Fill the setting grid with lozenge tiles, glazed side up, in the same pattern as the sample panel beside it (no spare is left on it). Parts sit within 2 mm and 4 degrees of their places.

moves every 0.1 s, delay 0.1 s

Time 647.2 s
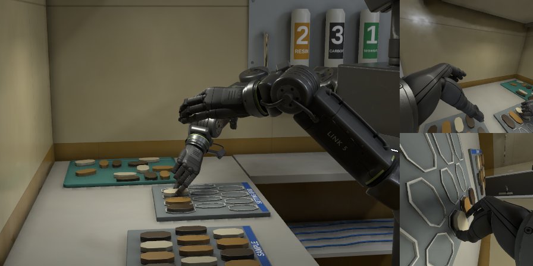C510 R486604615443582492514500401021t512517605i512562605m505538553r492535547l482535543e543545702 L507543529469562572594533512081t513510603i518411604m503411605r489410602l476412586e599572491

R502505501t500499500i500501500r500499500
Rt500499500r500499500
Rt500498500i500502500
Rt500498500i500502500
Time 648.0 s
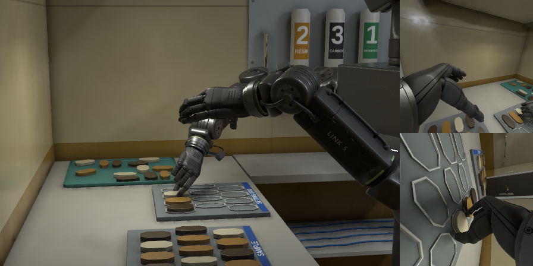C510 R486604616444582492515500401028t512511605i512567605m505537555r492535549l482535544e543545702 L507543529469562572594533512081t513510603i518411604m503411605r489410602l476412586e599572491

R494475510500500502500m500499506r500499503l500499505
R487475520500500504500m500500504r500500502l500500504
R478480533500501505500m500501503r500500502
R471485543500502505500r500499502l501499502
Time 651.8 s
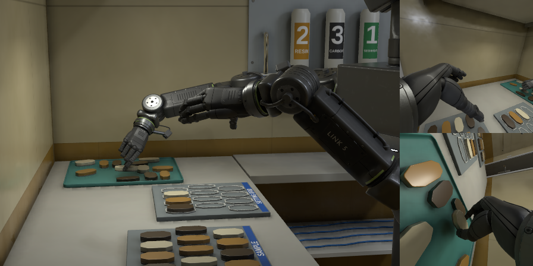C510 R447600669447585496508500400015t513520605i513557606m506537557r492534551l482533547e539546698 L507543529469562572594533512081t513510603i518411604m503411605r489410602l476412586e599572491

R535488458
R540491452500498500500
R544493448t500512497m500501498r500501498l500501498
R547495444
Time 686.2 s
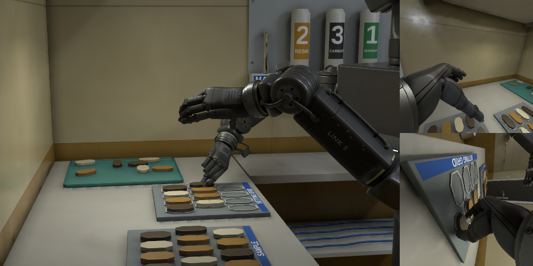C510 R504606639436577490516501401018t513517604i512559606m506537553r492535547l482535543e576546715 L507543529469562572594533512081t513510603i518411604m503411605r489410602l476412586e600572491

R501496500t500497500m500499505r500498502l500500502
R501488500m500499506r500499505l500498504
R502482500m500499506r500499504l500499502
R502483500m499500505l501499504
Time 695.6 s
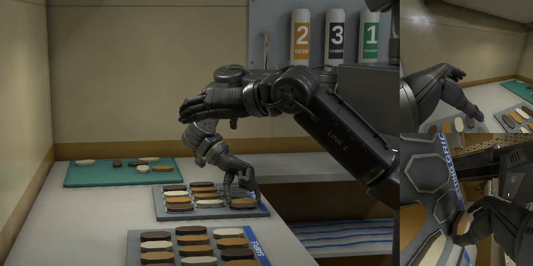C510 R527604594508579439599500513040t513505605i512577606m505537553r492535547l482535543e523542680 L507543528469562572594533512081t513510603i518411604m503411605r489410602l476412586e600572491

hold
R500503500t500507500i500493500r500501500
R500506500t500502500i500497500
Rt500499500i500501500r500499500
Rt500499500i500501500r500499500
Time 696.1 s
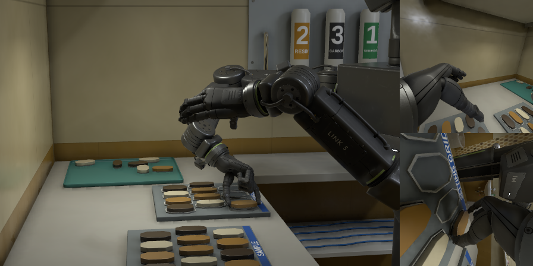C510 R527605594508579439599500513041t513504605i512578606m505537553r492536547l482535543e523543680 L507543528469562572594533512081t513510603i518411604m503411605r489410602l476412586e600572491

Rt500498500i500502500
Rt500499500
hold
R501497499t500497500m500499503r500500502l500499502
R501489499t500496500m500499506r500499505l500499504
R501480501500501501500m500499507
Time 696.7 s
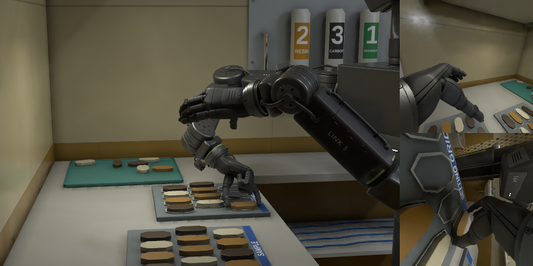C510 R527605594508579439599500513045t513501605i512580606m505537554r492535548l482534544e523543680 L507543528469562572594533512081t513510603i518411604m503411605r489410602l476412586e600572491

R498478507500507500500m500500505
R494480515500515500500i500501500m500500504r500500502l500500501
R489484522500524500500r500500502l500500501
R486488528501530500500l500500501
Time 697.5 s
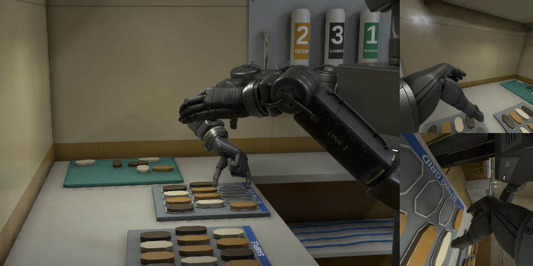C510 R518596608478580443594500465048t513498605i512581606m505536562r492534555l482533550e541543700 L507543529469562572594533512081t513510603i518411604m503411605r489410602l476412586e600572491

R474496544500535500500e549510529
R472497547501535500500e547511525
R470498549501535500500e545512521
R468498550500536500500
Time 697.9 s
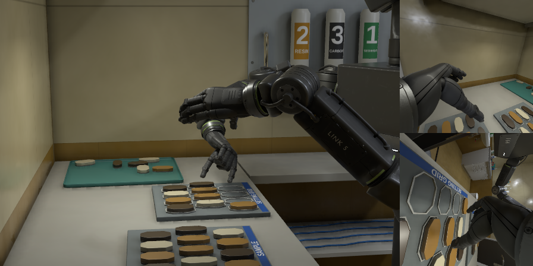C510 R509595621461580454577500436048t513498605i512581606m505536562r492534555l482533550e556546709 L507543529469562572594533512081t513510603i518411604m503411605r489410602l476412586e599572491

R467499552500536500500
R466499553500536500500
R465500554501535499500
R464500555501535499500
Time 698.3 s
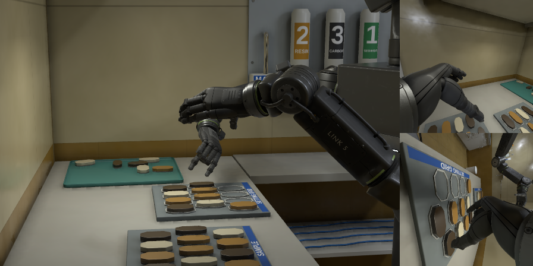C510 R496595640446580475542500409048t513498605i512581606m505536562r492534555l482533550e567548713 L507543529469562572594533512081t513510603i518411604m503411605r489410602l476412586e599572491

R463501555501535500500
R463501555501535500500e512499503
R463502555500535500500e507497502
R463502554500536500500e499494500
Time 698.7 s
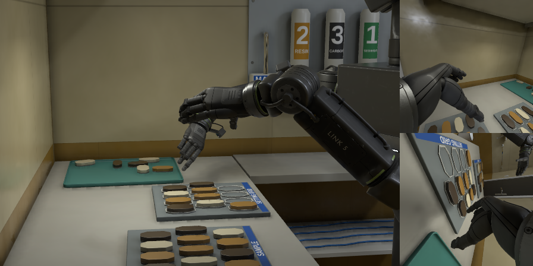C510 R485596655442581494510500401048t513498605i512581606m505536562r492534555l482533550e572547714 L507543529469562572594533512081t513510603i518411604m503411605r489410602l476412586e599572491

R463503553500536500500e494492499
R463503552501536500500
R464503550501535501500
R465503548501535501500
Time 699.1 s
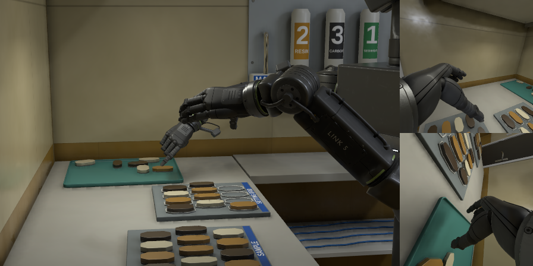C510 R473597673445582517471500404048t513498605i512581606m505536562r492534555l482533550e570545714 L507543529469562572594533512081t513510603i518411604m503411605r489410602l476412586e599572491

R466503545500535501500
R467504544500535500500
R468505541500535500500
R470506538501536500500
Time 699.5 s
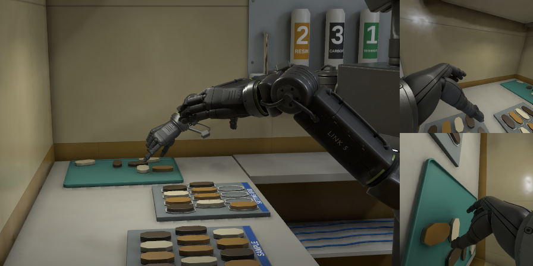C510 R462599689455582536438500422048t513498605i512581606m505536562r492534555l482533550e563543712 L507543529469562572594533512081t513510603i518411604m503411605r489410602l476412586e600572491

R472507535501536500500
R474507532501535501500
R477509528500533501500
R481511523501528501500
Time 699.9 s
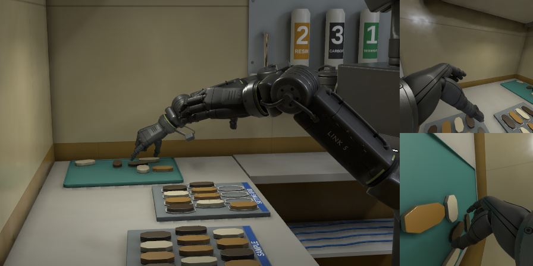C510 R454602701473582550413501451048t513498605i512581606m505536562r492534555l482533550e554544708 L507543529469562572594533512081t513510603i518411604m503411605r489410602l476412586e600572491

R487509515501519501500
hold
hold
hold
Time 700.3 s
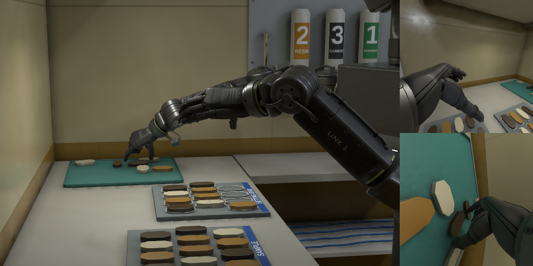C510 R450604706483582554405500470048t513498605i512581606m505536562r492534555l482533550e549544705 L507543529469562572594533512081t513510603i518411604m503411605r489410602l476412586e600572491

R501499499500501500500
hold
hold
R501505499t500502500i500499500
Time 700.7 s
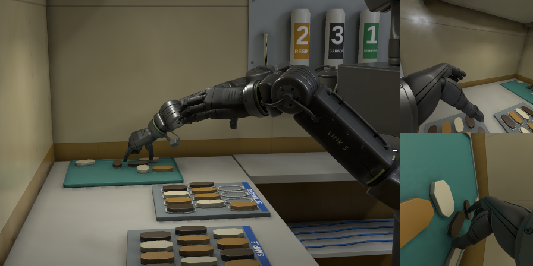C510 R450605706483582555404500471048t513498605i512581606m505536562r492534555l482533550e549544705 L507543529469562572594533512081t513510603i518411604m503411605r489410602l476412586e600572491

R501511499500499500500t500504500i500497500
Rt500504500i500497500
Rt500504500i500497500
Rt500504500i500497500
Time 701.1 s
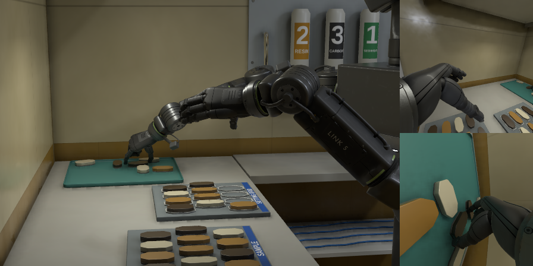C510 R450607706483582555405500470043t513502605i512578606m505536562r492534555l482533550e548544705 L507543529469562572594533512081t513510603i518411604m503411605r489410602l476412586e600572491

R501497499t500504500
R502488500t500502500i500499500
R502479499500499500500t500506500i500494500m500500499r500500499l500500499
R507476494499492500500t500509500i501490500m500500497r500500497l500500498
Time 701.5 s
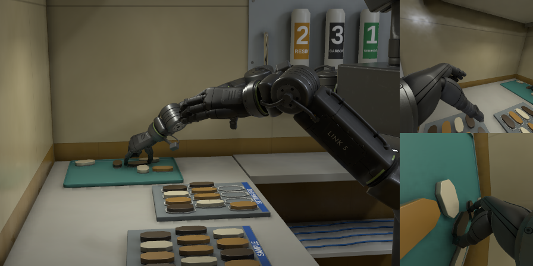C510 R450606706483582555405500470041t513503605i512577606m505536562r492534555l482533550e549544705 L507543529469562572594533512081t513510603i518411604m503411605r489410602l476412586e600572491

R512477488499485500500l501500498
R518482482498476499500t500511500i501489500m500500497l501500498e526501512
R521486477498470499500m500500497r500500498l501500498e528501513
R524489473497467499500t500512500r500500498e528502512
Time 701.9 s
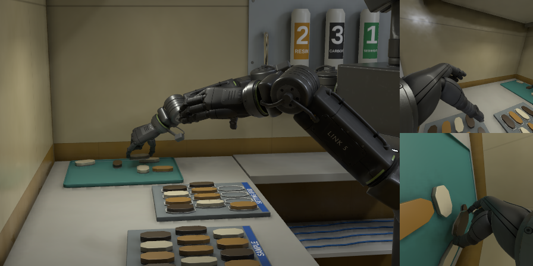C510 R453600702475583550411501454040t513504605i513576605m505536559r492534552l483533548e556544709 L507543529469562572594533512081t513510603i518411604m503411605r489410602l476412586e600572491

R527491470497465499500m500500497r500500498l500500498e527501511
R529492467498465499500e525501509
R531493464498464499500t501512500m500500497r500500498l500500498e521504507
R533494461498464498500
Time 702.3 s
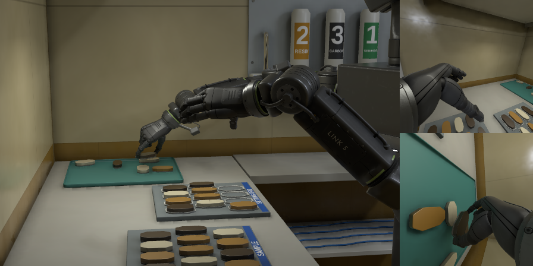C510 R461597692460584536434501425039t512504605i513575605m505536555r492533550l482533546e564544712 L507543529469562572594533512081t513510603i518411604m503411605r489410602l476412586e600572491

R534495459498464498500
R536496457498464498500m500501499r500501498l500501499
R537496455499464498500
R538497453499464498500
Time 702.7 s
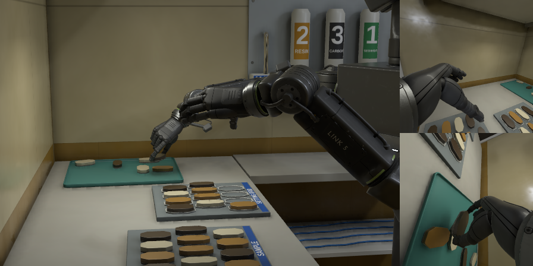C510 R471596679451586518467501406040t513504605i513576605m505537553r492534548l482533544e569546714 L507543529469562572594533512081t513510603i518411604m503411605r489410602l476412586e600572491

R538498452499464499500
R539499452499464499500
R539499451499464499500r499501499l500501499
R539499451499464499500
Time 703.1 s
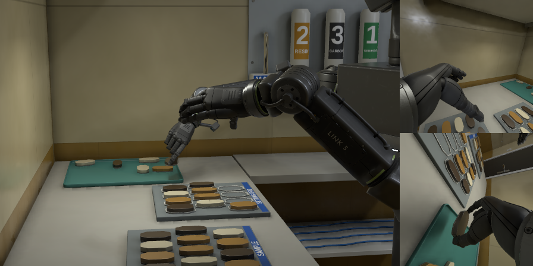C510 R484596662449586496509501400040t513504605i513576605m505537553r492534548l482534544e570547714 L507543529469562572594533512081t513510603i518411604m503411605r489410602l476412586e600572491

R539500451500464499500e487505496
R539501451500464500500
R539501451500464500500
R538502452499464500500
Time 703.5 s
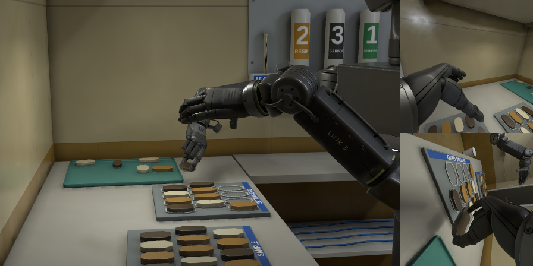C510 R496596646455586477546501411040t513504605i513576605m505537553r491535547l482535543e566548713 L507543529469562572594533512081t513510603i518411604m503411605r489410602l476412586e600572491

R537502453499464500500
R535503454499464500500
R534503456499464501500
R532504458498464501500
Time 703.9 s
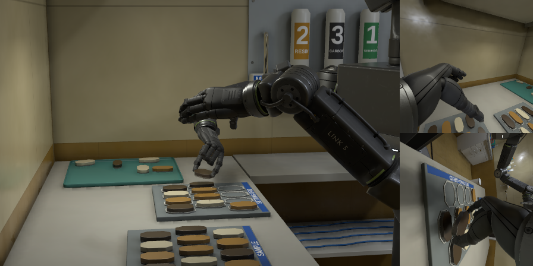C510 R506597633465586463573501432040t513504605i513576605m505537553r491535547l482535543e557546710 L507543529469562572594533512081t513510603i518411604m503411605r489410602l476412586e600572491

R531505460498464501500
R529505462498464500500
R526506464497464500500
R523507468497465500500
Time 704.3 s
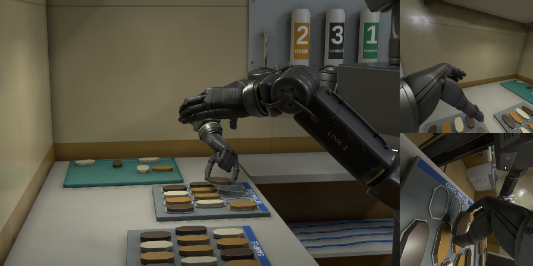C510 R516599620481585450594501465040t513504605i513576605m505537553r491535547l482535543e544544703 L507543529469562572594533512081t513510603i518411604m503411605r489410602l476412586e600572491

R521508471497465500500
R519510474497468500500
R516511478497473500500e466495468
R511509485498482500500
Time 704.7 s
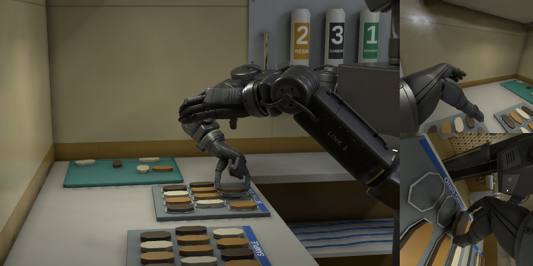C510 R523602611501583444600500502040t513504605i513576605m505537553r491535547l482535543e532542692 L507543529469562572594533512081t513510603i518411604m503411605r489410602l476412586e600572491

R507505492498490500500
hold
R502500499
Rt502511500r500501500
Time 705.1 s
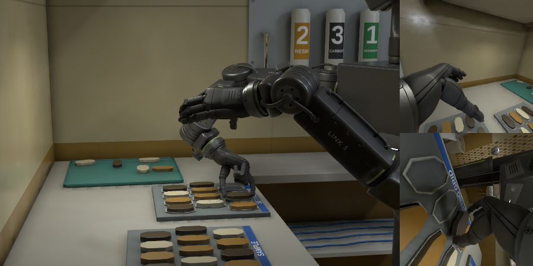C510 R525604608508582443599500514040t513504605i513576605m505537553r491535547l482535543e530542689 L507543529469562572594533512081t513510603i518411604m503411605r489410602l476412586e600572491

hold
Rt501509500i500492500
R501503499t499503500i500497500
R501506499t499500500i500501500r500499500
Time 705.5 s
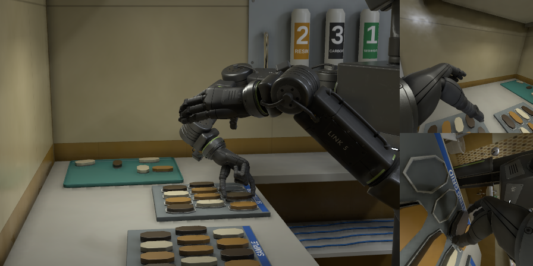C510 R525604608508582443599500514040t514504605i513576605m505537553r491536547l482535543e529542689 L507543528469562572594533512081t513510603i518411604m503411605r489410602l476412586e600572491

R501506499t499499500i500501500
Rt499498500i500502500
Rt499497500i500502500
Ri500503500
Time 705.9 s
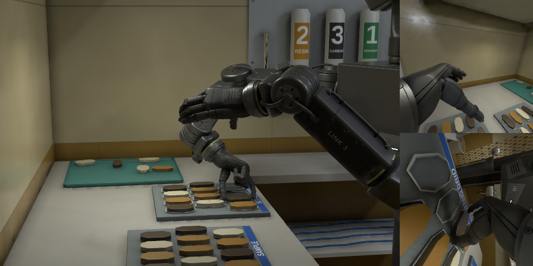C510 R525605608508582443599500514045t513501605i513579605m505537553r491535547l482535543e529542688 L507543529469562572594533512081t513510603i518411604m503411605r489410602l476412586e600572491

R501498500t500498500m500499503r500500501l500500501
R501496500t500498500m500500505r500499503l500499503
R501488500m500499506r500499506l501498504
R501482500m500500505l501499505
R502483500m500500504l500500503
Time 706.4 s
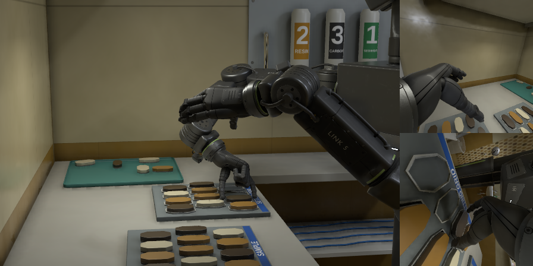C510 R525604608508582443599500514048t513498605i513580605m505536558r492534551l482533546e530542689 L507543529469562572594533512081t513510603i518411604m503411605r489410602l476412586e600572491

Rm500500503r500500502l500500503
R501495499r500500502
Rm500500501
hold
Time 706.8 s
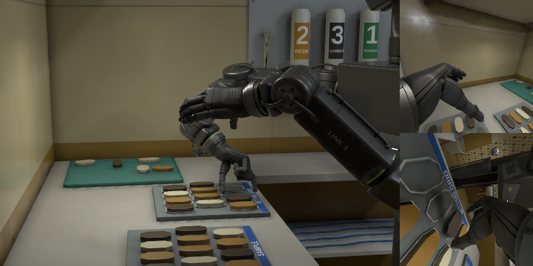C510 R525600608508582443599500514048t513498605i513581605m505536562r492534554l482533550e530541689 L507543529469562572594533512081t513510603i518411604m503411605r489410602l476412586e600572491

R501499500r500500501
hold
R501494500e498494498 L502495500
R501486500e498486498 L502487500e498489501
R501477500e498477498 L502477500e497480501
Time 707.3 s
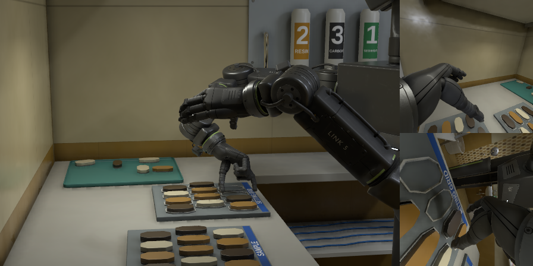C510 R525600607508582443599500514048t513498605i513581605m505536562r492534555l482533550e530540689 L507542529469562572594533512081t513510603i518411604m503411605r489410602l476412586e600571491

R502469500e499473499 L502468500e496473501
R502466500e499470499 L501465500e496469501
R502466500e499470499 L501466500e497469501
R501469500e499471498 L501469499e499470500
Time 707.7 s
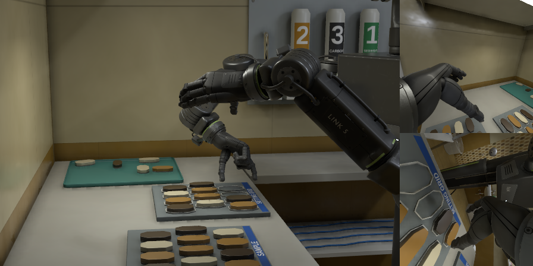C510 R525590608508582443599500514048t513498605i513581605m505536562r492534555l482533550e530531690 L507533529469562572594533512081t513510603i518411604m503411605r489410602l476412586e599562491

R501472500e498472498 L501472499e500472500
R501479500e497474497 L502479499e502477501
Re497483497 Le502486501
hold
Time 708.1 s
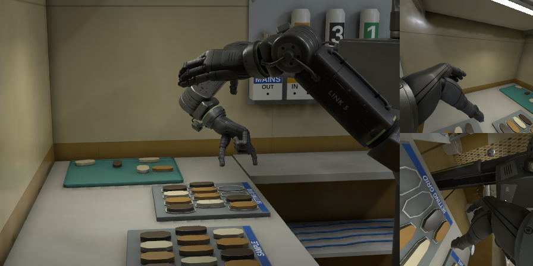C510 R525582608508582443599500514048t513498605i513581605m505536562r492534555l482533550e530523689 L507524528469562572594533512081t513510603i518411604m503411605r489410602l476412586e599554491

hold
L501499500
hold
hold
R497495508501506501500t500501500i500497500
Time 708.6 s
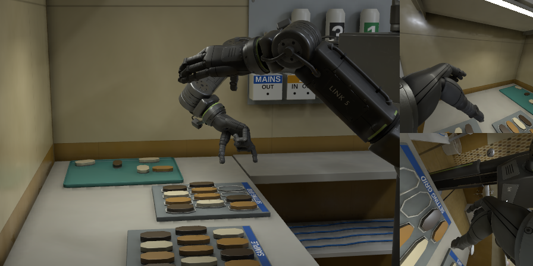C510 R525582608508582443599500514048t513498605i513580605m505536562r492534555l482533550e530522689 L507524528469562572594533512081t513510603i518411604m503411605r489410602l476412586e599554491

R492491516502512501500t500507500i500492500
R486491527503519500500t500511500i500487500
R482494534503524500500t500511500i500494500
R478499540503527500500t500503500i500494500
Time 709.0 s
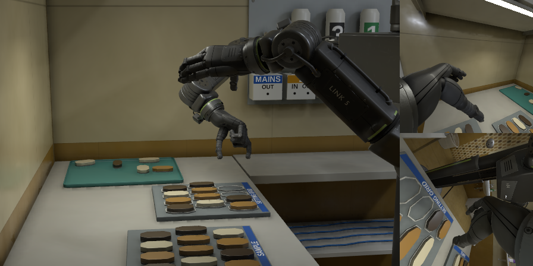C510 R521580614498583444600500497033t513507605i513570605m505536562r492534555l482533550e537523696 L507524528469562572594533512081t513510603i518411604m503411605r489410602l476412586e599554491

R475503545503528500500t500502500
R472506549503528500500t500502500
R469508553503528499500
R467510556503529499500t500501500i500497500
